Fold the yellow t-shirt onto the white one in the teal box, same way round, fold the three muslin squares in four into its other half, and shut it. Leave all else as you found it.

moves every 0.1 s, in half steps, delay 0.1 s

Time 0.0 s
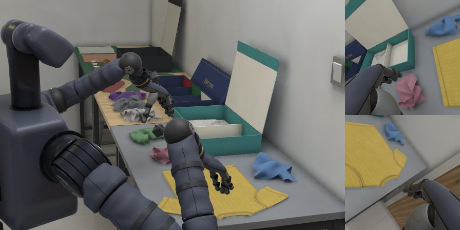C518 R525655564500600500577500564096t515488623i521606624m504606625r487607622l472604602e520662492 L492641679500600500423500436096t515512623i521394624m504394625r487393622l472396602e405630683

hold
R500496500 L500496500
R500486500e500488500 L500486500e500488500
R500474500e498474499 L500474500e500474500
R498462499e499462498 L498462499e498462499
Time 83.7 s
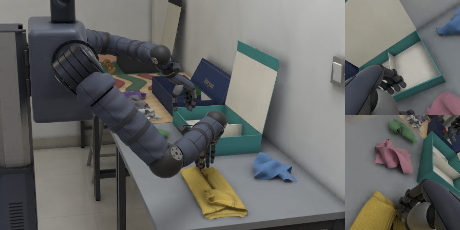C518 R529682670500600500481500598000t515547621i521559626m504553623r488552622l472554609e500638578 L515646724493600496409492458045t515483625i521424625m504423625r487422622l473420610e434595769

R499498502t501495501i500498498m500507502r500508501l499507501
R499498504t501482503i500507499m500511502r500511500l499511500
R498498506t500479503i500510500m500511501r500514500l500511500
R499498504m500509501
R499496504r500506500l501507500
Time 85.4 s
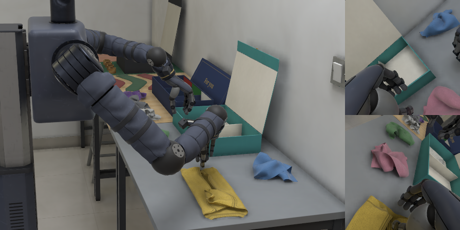C518 R530677672500600500481500598028t515525624i521568625m504568625r488569622l473571609e501637580 L512649720494600499401493485029t515474624i521431625m504430625r487431622l473429610e429595770

R506488502 L489510480499532496500t500497500i500501500
R506488500 L489510480499532498500t500494499i500503500m500503499
R506488500 L492512479499532498500t499505501i500499501m500502500
R506490500 L494512477501532498500
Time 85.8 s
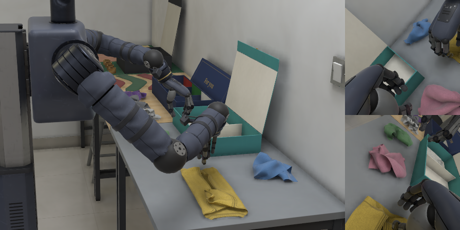C518 R531674673500600500481500598028t515525624i521568625m504568625r488569622l473571609e502636580 L510651715496600499400496509022t515469624i521433625m504432625r487431622l473429610e426595771

R506492502 L494512477501532496500
R508492502 L494512477499532496500e500494500
R508492502 L494512477499532498500
R508494502 L498512479499532498500
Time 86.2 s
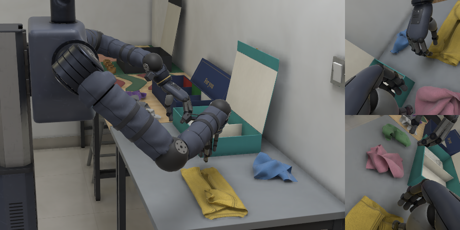C518 R533673673500600500481500598028t515525624i521568625m504568625r488569622l473571609e503634581 L509654710498600501405498532027t515474624i521432626m504432625r487431622l473429610e426594771

R508498500 L499512477499532498500
R508498500 L501512475499532498500
R508500500 L503512476501532498500
R508500500 L504514474501534498500
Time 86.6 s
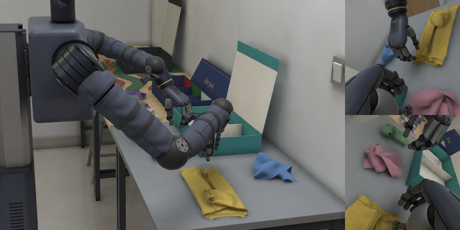C518 R535672673500600500481500598028t515525624i521568625m504568625r488569622l473571609e504634582 L509656705500600501416500554027t515474624i521432626m504432625r487431622l473429610e429595770

R508500500 L502514473500534500500
R508500500 L502514471500532500500
R508500502 L505514470500532500500
R510500503 L505514468500532500500
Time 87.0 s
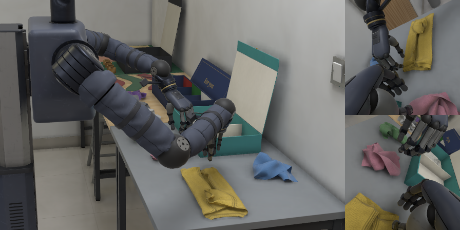C518 R536672674500600500481500598028t515525624i521568625m504568625r488569622l473571609e505633583 L510659699500600501431500573027t515474624i521432626m504432625r487431622l473429610e435597769

R510500501500502500500 L505514468500532500500
R510500501 L506514466500532500500
R510500501 L506514466500532500500
R512500502 L506514466500532500500
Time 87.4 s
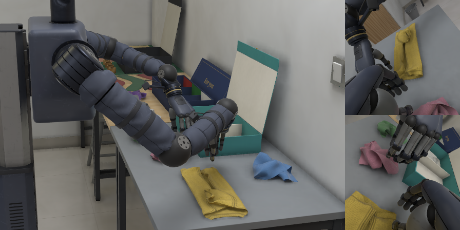C518 R539672674500600500482500598028t515525624i521568625m504568625r488569622l473571609e505632584 L511662692500600501450499587027t515474624i521432626m504432625r487431622l473429610e442600765

R512502502 L507516464500532500500e542510479
R511502503 L507516462500534500500
R512502502 L509514463500532500500
R510502501 L507512469498526499500
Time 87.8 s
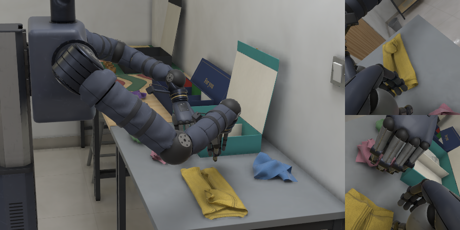C518 R541673674500600500482500598028t515525624i521568625m504568625r488569622l473571609e506631585 L513666685501600501473499596027t515474624i521432626m504432625r487431622l473429610e451603761

R506502500 L504508478500518500500
R502500501 L503504489500510500500
hold
L500500500
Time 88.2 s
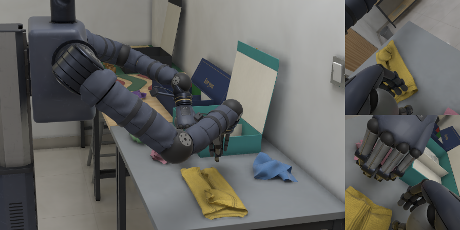C518 R542673674500600500482500598028t515525624i521568625m504568625r488569622l473571609e506631586 L513667682501600500482500598027t515474624i521432626m504432625r487431622l473429610e454605758

hold
L501500498
L501502490
L503506482
R501502498 L506510473
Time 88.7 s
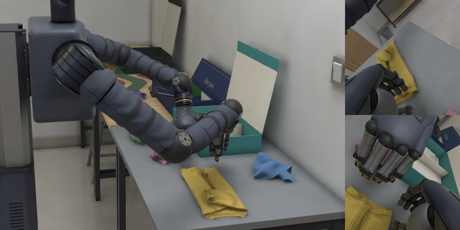C518 R542673674500600500482500598028t515525624i521568625m504568625r488569622l473571609e506631586 L514668680501600500482500598027t515474624i521432626m504432625r487431622l473429610e455605757

R501504498 L509514465
R501508498500498500500 L507518462499498502500
R499510498 L506520466
R499512498 L504522472
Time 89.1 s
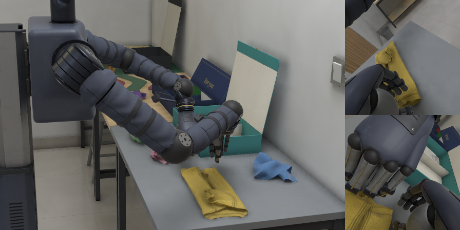C518 R542675674500600500481500598028t515525624i521568625m504568625r488569622l473571609e506632586 L515671673500600500481500598027t515474624i521432626m504432625r487431622l473429610e460608753

R499514498 L501524475
R501514498 L501526482
R501516498 L503528484e510508488
R501522498 L502532488
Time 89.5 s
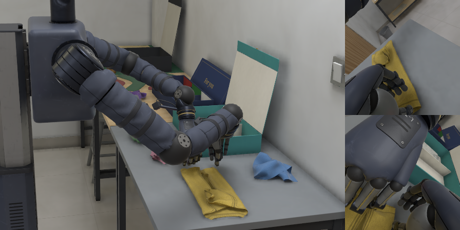C518 R542678674500600500481500598028t515525624i521568625m504568625r488569622l473571609e505632586 L516677668500600500481500598027t515474624i521432626m504432625r487431622l473429610e462611749

R499528496 L499534489
R499526496 L498530493
R501520498 L499522498
R500510500
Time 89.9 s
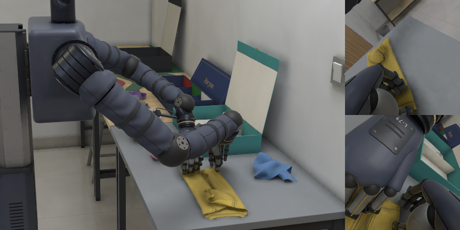C518 R542683673500600500481500598028t515525624i521568625m504568625r488569622l473571609e504634586 L516683667500600500481500598027t515474624i521432626m504432625r487431622l473429610e463614747

hold
L500500500
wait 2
R500504500 L500502500
R500506500 L500504500
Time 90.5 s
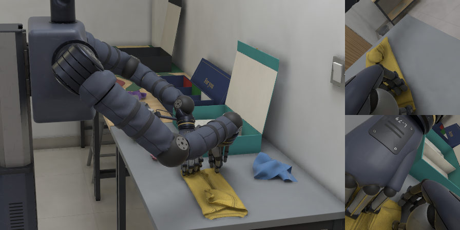C518 R542684673500600500481500598028t515525624i521568625m504568625r488569622l473571609e504634586 L516684667500600500481500598027t515474624i521432626m504432625r487431622l473429610e463614747

R500506500
R500504500 L500502500
R500504500 L500504500
R500506500
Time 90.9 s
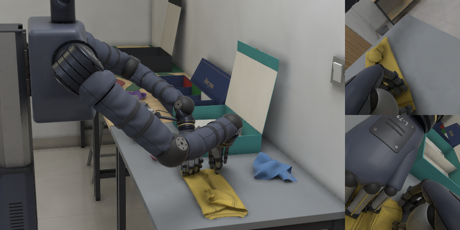C518 R542685673500600500481500598028t515525624i521568625m504568625r488569622l473571609e503634587 L516684667500600500481500598027t515474624i521432626m504432625r487431622l473429610e463615747

R500506500
Rt500501500r500497500l500497500 L500502500t500498500i500502500m500502500r500503500l500503500
R499506496t501509498i500496499m500498499r500494500l500494500 L501504498t501492499i500505499r500507500l500507500
R500506494t502517496i500492498m500495498 L501504496t502484496i500509498m500504499
